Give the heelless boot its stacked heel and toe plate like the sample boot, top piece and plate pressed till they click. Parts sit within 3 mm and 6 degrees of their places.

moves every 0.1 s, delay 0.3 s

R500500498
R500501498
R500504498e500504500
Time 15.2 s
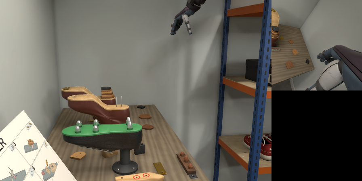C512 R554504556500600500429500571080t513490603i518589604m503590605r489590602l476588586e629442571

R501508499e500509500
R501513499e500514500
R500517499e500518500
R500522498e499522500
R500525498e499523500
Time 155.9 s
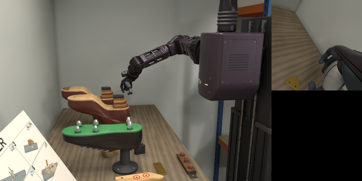C512 R488586594500600501447499585029t513511591i513568591m505536562r492534555l482533550e562520590

hold
hold
hold
R500506499
R500513499
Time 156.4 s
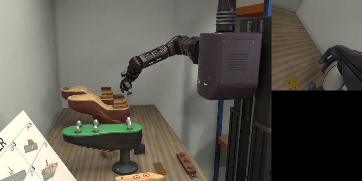C512 R487586594500600501447500585029t513511591i513568591m505536562r492534555l482533550e562520591

R501523500
R501529501500499500500
R501526501
R501518501
R500509500
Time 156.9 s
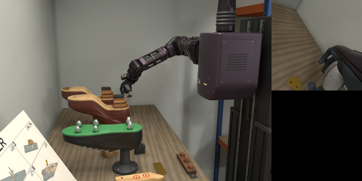C512 R487592594500600501447500585029t513511591i513568591m505536562r492534555l482533550e560521591

hold
R500500499
hold
hold
R500504499
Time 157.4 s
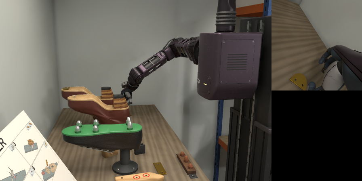C512 R487600595500600500446500584029t513511591i513568591m505536562r492534555l482533550e557523590

R500510499
R500518499
R500525499499500501500
R500527499
R500526499
R501521499
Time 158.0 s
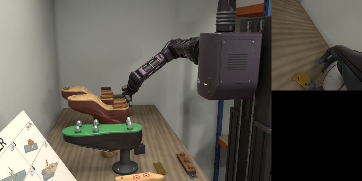C512 R487606595500600500447500584029t513511591i513568591m505536562r492534555l482533550e556524590

R501515499
R500509499
R500504500
R500501499
hold
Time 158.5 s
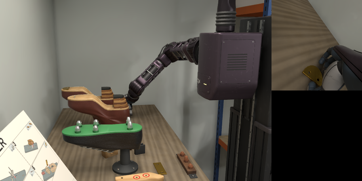C512 R488617595500600499447500585029t513511591i513568591m505536562r492534555l482533550e550529589

Rt500504500i500494500
Rt501512500i501488501
Ri501488501
Rt501509500i501489500
Rt500502500i500499499
Rt500496499i501497498m500500499r500500499
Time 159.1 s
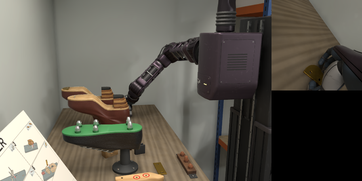C512 R487618595500600499447500585022t513515591i514563591m505536562r492534555l482533550e550529589

Rt500498498i501496497m500500497r500500497l500500498
hold
Rt500504499i500496499m500500497
Ri500496500m500500497r500500498l501500498
Rr500500498
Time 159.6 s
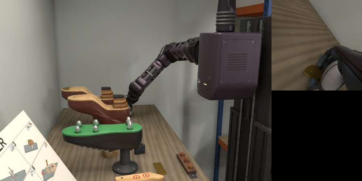C512 R487618595500600499447500585017t514517590i515557591m505536561r492534554l482533549e550529589

Rt500502499m500500497r500500498l500500498
R500499500r500500498l500500498
R500497500m500500498r500500498
R500489500
R500476499
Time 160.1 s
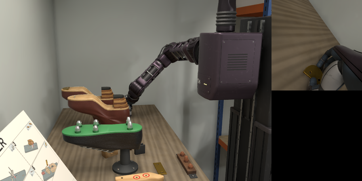C512 R487618595500600499447500585016t514518591i514557592m505537557r492534551l483533546e550529589

R500463499
R500452499
R500445499
R501442499
R501441499
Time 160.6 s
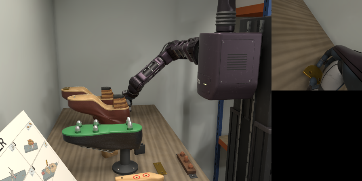C512 R487609595500600500447500585016t514518591i514557592m505537555r492534549l482533545e554525590

R500441499e517494501
R499441499
R500442499e507493499
R497447494500498500500e502487499
R492457486500495500500e495481498
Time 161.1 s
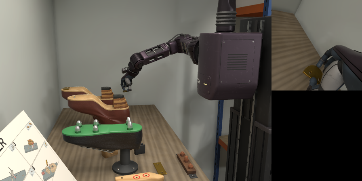C512 R488582595499600500447500585016t514518591i514557592m505536555r492534549l482533545e565518591

R485470473500491500500e486480497
R477484461501486500500e477489497
R475492457500485500500e474495497
R478497462500487500500e476499497
R482498468500489501500e480500497
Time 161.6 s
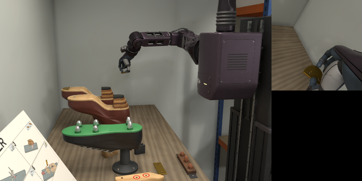C512 R485555590500600499441500581016t514518591i514557592m505536555r492534549l482533545e565511590

R484498471500489501500e483493496
R481497466499487501500e481470490
R476497458499485500500e473455482
R473497451500483500500
R471497449500482501500
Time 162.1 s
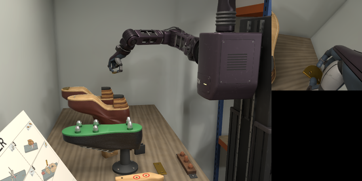C512 R474553572500600500424500565016t514518591i514557592m505536555r492534549l482533545e553509589

R470497448499481501500
R470497448499481501500
R471496448499480501500
R471496448500480501500e468493473
R471496448500481501500
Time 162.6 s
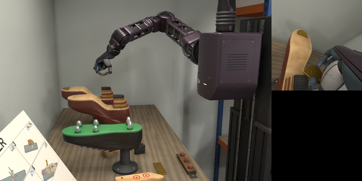C512 R461552548500600500408500540016t514518591i514557592m505536555r492534549l482533545e536489576

R471496448500481501500
R472496450499482501500
R474497454499483501500
R479498463500486501500
R485499475500490501500
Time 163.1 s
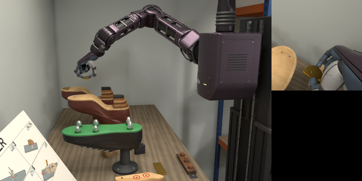C512 R446551521500600500400500506016t514518591i514557592m505536555r492534549l482533545e519484560

R492499487500495501500
hold
hold
hold
hold
